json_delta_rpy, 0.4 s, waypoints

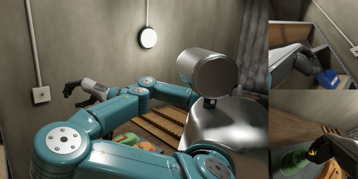R 533 -125 72, -1 1 -100, 15 -99 -1, 15, tips 14 31 124, 23 62 125, 6 60 125. L 505 125 392, 83 5 -55, -52 -25 -81, 31, tips 15 -24 125, 24 -70 125, 6 -70 125. Base. Camera 101 594 614, 35 -89 -30, -93 -37 0

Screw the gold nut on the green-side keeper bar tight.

{"right": {"position": {"x": 2.4, "y": 0.9, "z": 1.2}, "rotation": {"roll": -0.5, "pitch": -0.2, "yaw": -31.2}, "grip": 0.15, "thumb": {"thumb_x": -0.3, "thumb_y": -0.3, "thumb_z": -0.1}, "index": {"index_x": 0.0, "index_y": 0.5, "index_z": 0.1}, "middle": {"middle_x": 0.0, "middle_y": 0.4, "middle_z": 0.2}}, "left": {"position": {"x": 0.9, "y": -0.2, "z": -0.1}, "rotation": {"roll": 0.0, "pitch": 0.0, "yaw": -0.1}, "thumb": {"thumb_x": 0.1, "thumb_y": 0.4, "thumb_z": 0.1}, "index": {"index_x": 0.1, "index_y": -0.2, "index_z": 0.0}, "middle": {"middle_x": 0.0, "middle_y": -0.3, "middle_z": 0.1}}}
